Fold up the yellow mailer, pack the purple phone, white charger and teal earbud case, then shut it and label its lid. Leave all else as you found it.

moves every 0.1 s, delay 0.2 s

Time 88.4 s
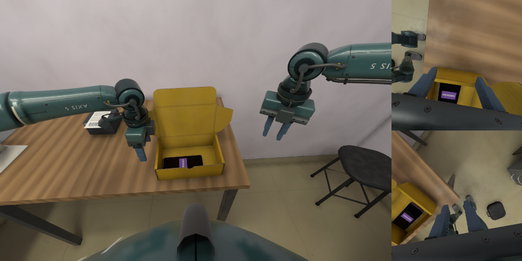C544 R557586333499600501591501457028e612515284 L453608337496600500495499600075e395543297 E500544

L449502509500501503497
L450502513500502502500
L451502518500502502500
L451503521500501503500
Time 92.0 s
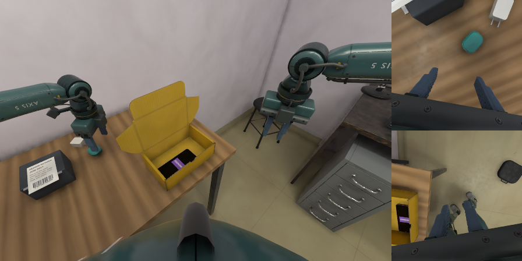C544 R557586333500600501591501458028e612515285 L410610348490599500498500600072e382542282 E500544

B499510487
B499506492
hold
hold
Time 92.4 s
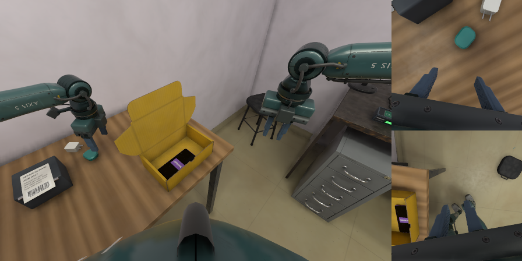C544 R557586333500600501591501458028e612515284 L410610348490599500498500600072e381542283 E500544

hold
L481501505500501501497
L462501510500501503496
L453502513500502504500
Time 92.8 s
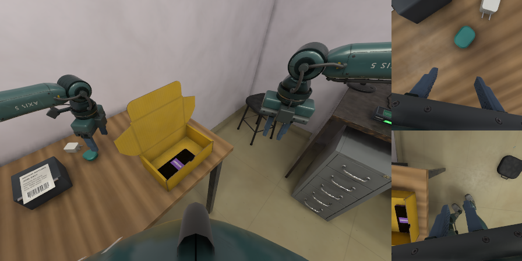C544 R557586333499600501591501458028e612515284 L410610348489599500499500600072e381542283 E500544

L455502513500502504500
L454502513500502504500
L454501513500502504496
L455501513501502504500
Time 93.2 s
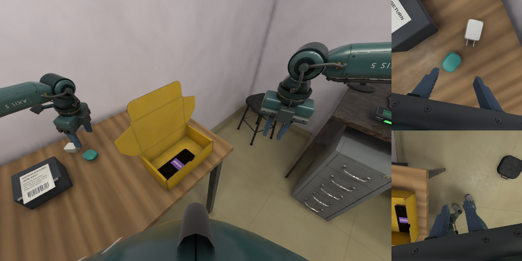C544 R557586333499600501591501458028e612515284 L390611353484599500501500600068e380542282 E500544

L458501512501502504500
L473501507
L490501503
L500500501
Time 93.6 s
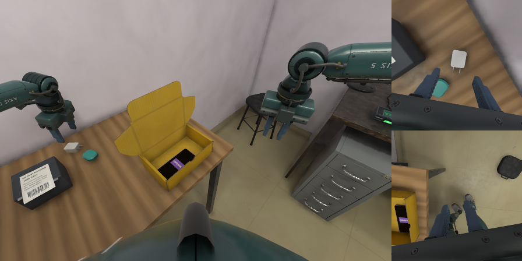C544 R557586333499600501591501458028e612515284 L372611358479598501504500600064e382543284 E500544

hold
hold
hold
L494518501500499500500
L489536502500498500500
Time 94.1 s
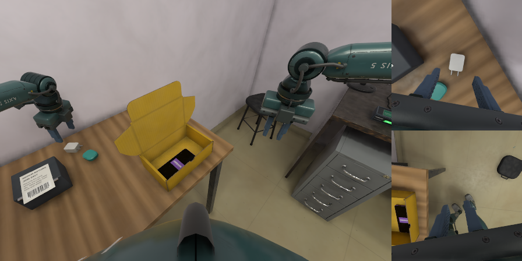C544 R557586333499600501591501458028e612515284 L371611359479598501504500600064e382543285 E500544

L490540501
L493532501
L496522500
L498514500
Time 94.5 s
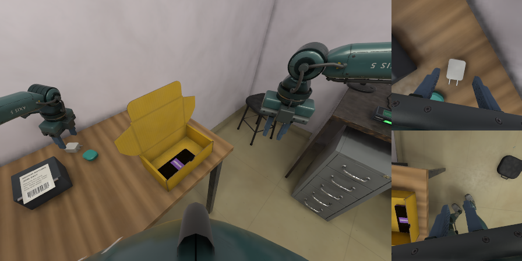C544 R557586333500600501591501458028e612515284 L368623359479598500502500600064e385549287 E500544

L498506500
L499502500
hold
L500500500500500500460
